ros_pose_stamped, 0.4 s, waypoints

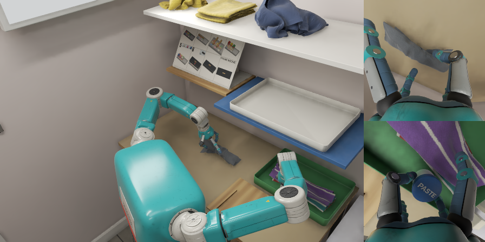R 585 -143 67, 24 8 -97, 29 -96 0, 44, tips 0 -28 122, 75 0 121, 0 29 122, -81 0 120. L 421 270 95, 28 -2 -96, -96 -4 -28, 47, tips 0 30 123, 96 0 108, 0 -30 123, -92 0 112. Base. Camera -167 -798 1153, 30 75 -59, 90 -43 -8
right_pose: {position: {x: 0.5850, y: -0.1432, z: 0.0668}, orientation: {x: -0.981, y: -0.144, z: -0.127, w: 0.021}}
right_gripper: {position: 0.0438}
right_thumb: {thumb_x: 0.0000, thumb_y: -0.0285, thumb_z: 0.1222}
right_index: {index_x: 0.0754, index_y: 0.0000, index_z: 0.1214}
right_middle: {middle_x: 0.0000, middle_y: 0.0287, middle_z: 0.1220}
right_ring: {ring_x: -0.0807, ring_y: 0.0000, ring_z: 0.1202}
left_pose: {position: {x: 0.4211, y: 0.2703, z: 0.0947}, orientation: {x: -0.713, y: 0.687, z: -0.107, w: 0.092}}
left_gripper: {position: 0.0474}
left_thumb: {thumb_x: 0.0000, thumb_y: 0.0303, thumb_z: 0.1229}
left_index: {index_x: 0.0962, index_y: 0.0000, index_z: 0.1083}
left_middle: {middle_x: 0.0000, middle_y: -0.0304, middle_z: 0.1233}
left_ring: {ring_x: -0.0920, ring_y: 0.0000, ring_z: 0.1122}
base: {forward: 0.0000, left: 0.0000, turn_left: 0.000}

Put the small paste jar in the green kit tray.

right_pose: {position: {x: 0.5851, y: -0.1437, z: 0.0419}, orientation: {x: -0.984, y: -0.142, z: -0.106, w: 0.017}}
right_gripper: {position: 0.0292}
right_thumb: {thumb_x: 0.0000, thumb_y: -0.0141, thumb_z: 0.1165}
right_index: {index_x: 0.0751, index_y: 0.0000, index_z: 0.1215}
right_middle: {middle_x: 0.0000, middle_y: 0.0076, middle_z: 0.1133}
right_ring: {ring_x: -0.0856, ring_y: 0.0000, ring_z: 0.1168}
left_gripper: {position: 0.0475}
left_thumb: {thumb_x: 0.0000, thumb_y: 0.0304, thumb_z: 0.1229}
left_index: {index_x: 0.0967, index_y: 0.0000, index_z: 0.1078}
left_middle: {middle_x: 0.0000, middle_y: -0.0308, middle_z: 0.1234}
left_ring: {ring_x: -0.0959, ring_y: 0.0000, ring_z: 0.1083}
